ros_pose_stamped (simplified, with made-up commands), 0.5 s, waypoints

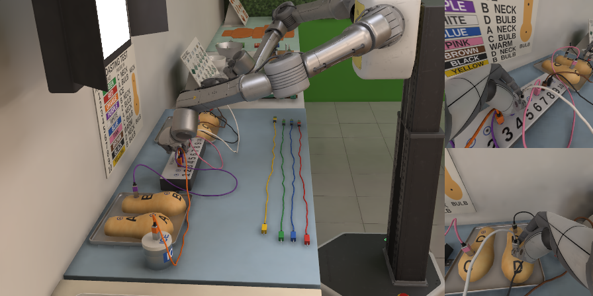R 700 -149 90, 22 55 -80, 94 -35 1, 2, tips 17 38 134, 17 63 135, 7 49 68, -11 47 60. L 721 279 81, -21 -55 -81, -93 37 -1, 1, tips 17 -39 134, 19 -63 135, 7 -49 67, -11 -47 60. Base. Camera 372 1857 801, 12 -90 -41, -99 -11 -5
right_pose: {position: {x: 0.6996, y: -0.1488, z: 0.0899}, orientation: {x: -0.780, y: -0.542, z: -0.261, w: 0.174}}
right_gripper: {position: 0.0015}
right_thumb: {thumb_x: 0.0165, thumb_y: 0.0383, thumb_z: 0.1341}
right_index: {index_x: 0.0170, index_y: 0.0633, index_z: 0.1355}
right_middle: {middle_x: 0.0072, middle_y: 0.0487, middle_z: 0.0676}
right_ring: {ring_x: -0.0106, ring_y: 0.0470, ring_z: 0.0601}
left_pose: {position: {x: 0.7211, y: 0.2795, z: 0.0809}, orientation: {x: 0.532, y: -0.788, z: 0.176, w: 0.253}}
left_gripper: {position: 0.0010}
left_thumb: {thumb_x: 0.0166, thumb_y: -0.0387, thumb_z: 0.1337}
left_index: {index_x: 0.0194, index_y: -0.0625, index_z: 0.1354}
left_middle: {middle_x: 0.0072, middle_y: -0.0492, middle_z: 0.0672}
left_ring: {ring_x: -0.0107, ring_y: -0.0469, ring_z: 0.0601}
base: {forward: 0.0000, left: 0.0000, turn_left: 0.000}

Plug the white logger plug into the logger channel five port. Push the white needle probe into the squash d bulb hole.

right_pose: {position: {x: 0.6998, y: -0.1490, z: 0.0804}, orientation: {x: -0.780, y: -0.542, z: -0.261, w: 0.174}}
right_gripper: {position: 0.0000}
right_thumb: {thumb_x: 0.0187, thumb_y: 0.0596, thumb_z: 0.1261}
right_index: {index_x: 0.0210, index_y: 0.0413, index_z: 0.1266}
right_middle: {middle_x: 0.0071, middle_y: 0.0488, middle_z: 0.0682}
left_pose: {position: {x: 0.7207, y: 0.2793, z: 0.0708}, orientation: {x: 0.532, y: -0.788, z: 0.176, w: 0.253}}
left_gripper: {position: 0.0000}
left_thumb: {thumb_x: 0.0227, thumb_y: -0.0800, thumb_z: 0.1117}
left_index: {index_x: 0.0261, index_y: -0.0224, index_z: 0.1112}
